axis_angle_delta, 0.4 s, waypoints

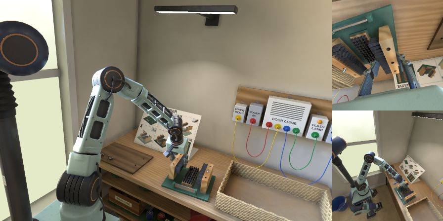R 542 -169 878, 44 0 -90, 0 100 0, 53. Base. Camera -382 -436 1481, 88 35 -32, 39 -92 8

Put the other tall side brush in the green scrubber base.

position: 0.0 -0.1 -2.0; rotation: -0.94 0.10 -0.32 0.1; gripper: 4.2
base: 0.0 0.0 0.0
